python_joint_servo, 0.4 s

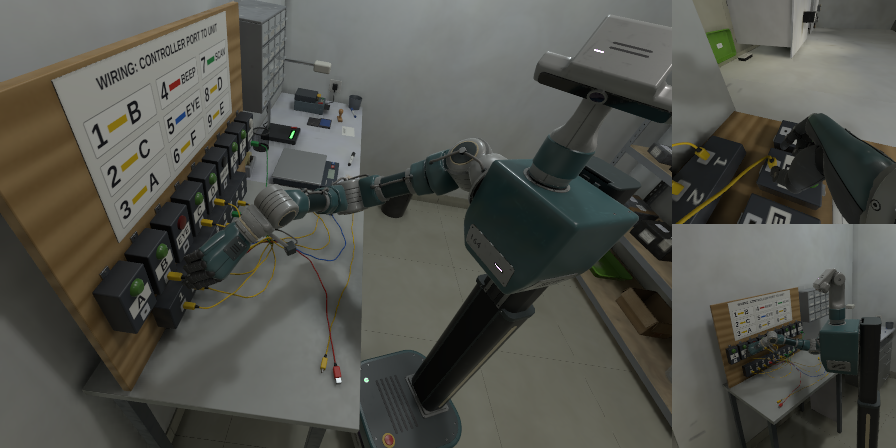R joints 40 34 -34 100 34 -54 -48, 687 -140 1015, 75 -30 -59, 37 93 1, 17, tips 15 24 124, 15 69 125, 7 44 74, -10 40 65, -21 40 58. Torso joints 731. Base. Camera 610 337 1562, -32 -69 -65, -94 30 15
arm.servo_j([0.705, 0.589, -0.586, 1.745, 0.587, -0.946, -0.842])
arm.gripper.move(0.017)
arm.move_thumb(0.015, 0.024, 0.124)
arm.move_index(0.015, 0.069, 0.125)
arm.move_middle(0.007, 0.044, 0.074)
arm.move_ring(-0.010, 0.040, 0.065)
arm.move_little(-0.021, 0.040, 0.058)
torso.move(0.731)
base.move(0.000, 0.000, 0.000)

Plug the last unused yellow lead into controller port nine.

arm.servo_j([0.620, 0.520, -0.510, 1.920, 0.450, -1.142, -0.572])
arm.gripper.move(0.016)
arm.move_thumb(0.015, 0.025, 0.124)
arm.move_middle(0.007, 0.043, 0.073)
arm.move_ring(-0.010, 0.040, 0.066)
arm.move_little(-0.021, 0.040, 0.060)
